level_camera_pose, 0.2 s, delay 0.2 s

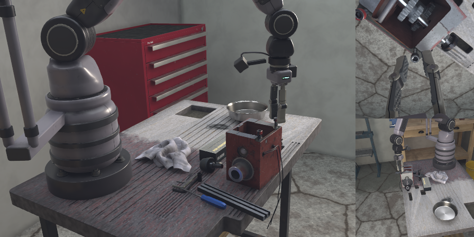R 208 292 802, 0 100 1, -30 -1 96, 20. Camera 441, -2 34 94, 100 6 0
R552573450500600501470499596020

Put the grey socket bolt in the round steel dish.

R552573450499600500413499549000
